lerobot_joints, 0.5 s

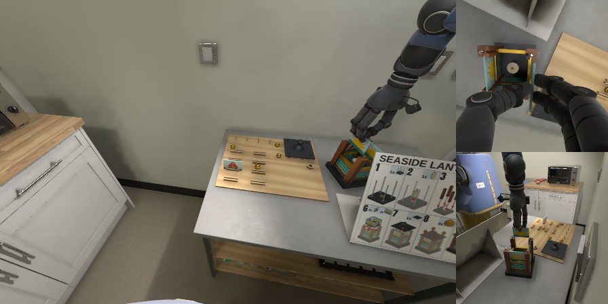R joints 129 39 -125 102 -73 29 32, 766 -275 228, -2 5 -100, -44 89 5, 0, tips 0 -11 176, 15 10 178, -15 10 178. Torso joints 589. Base. Camera 135 20 611, 70 24 -68, 32 -95 -1
{"j1.pos": 128.6, "j2.pos": 39.2, "j3.pos": -125.3, "j4.pos": 102.3, "j5.pos": -73.2, "j6.pos": 28.6, "j7.pos": 31.9, "grip.pos": 0, "thumb_x.pos": 0.0, "thumb_y.pos": -11.1, "thumb_z.pos": 175.9, "index_x.pos": 15.2, "index_y.pos": 10.4, "index_z.pos": 177.7, "middle_x.pos": -15.2, "middle_y.pos": 9.7, "middle_z.pos": 177.9, "t1.pos": 589.5, "forward.pos": 0.0, "left.pos": 0.0, "turn_left.pos": 0.0}

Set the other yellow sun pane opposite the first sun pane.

{"j1.pos": 128.3, "j2.pos": 41.2, "j3.pos": -124.7, "j4.pos": 104.8, "j5.pos": -71.1, "j6.pos": 25.3, "j7.pos": 32.5, "grip.pos": 0, "thumb_x.pos": 0.0, "thumb_y.pos": 0.7, "thumb_z.pos": 170.5, "index_x.pos": 15.2, "index_y.pos": 0.9, "index_z.pos": 173.3, "middle_x.pos": -15.2, "middle_y.pos": 0.2, "middle_z.pos": 173.8, "t1.pos": 589.5, "forward.pos": 0.0, "left.pos": 0.0, "turn_left.pos": 0.0}
